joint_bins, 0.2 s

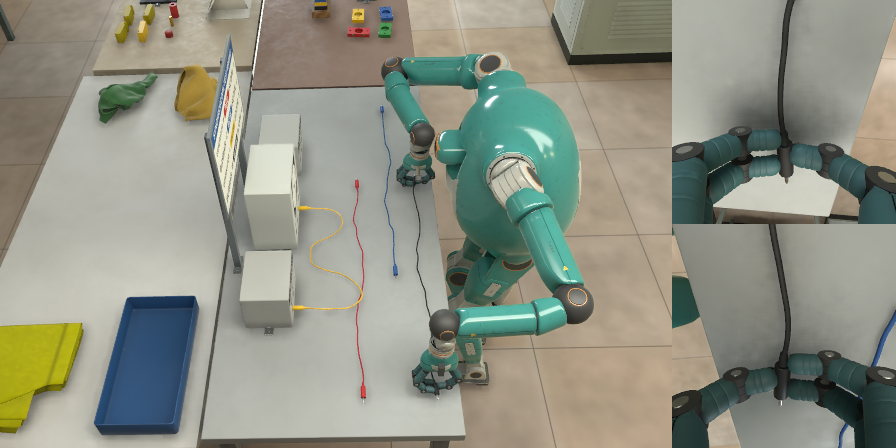R joints 78 39 -82 136 70 -96 108, 250 -92 861, 7 -13 -99, 99 10 5, 6, tips 0 -13 128, 12 11 129, -12 9 130. L joints -36 66 39 107 68 -87 -2, 179 643 863, 3 15 -99, -99 -10 -4, 5, tips 0 13 128, 12 -10 129, -12 -9 130. Torso joints 481. Base. Camera 285 1484 2385, 10 -67 -74, -99 -10 -4

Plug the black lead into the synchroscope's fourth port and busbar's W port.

132 127 133 129 135 125 130 0 128 126 130 128 129 129 128 130 130 125 129 135 132 131 123 130 0 128 128 128 128 128 128 128 130 128 128 128 128 128
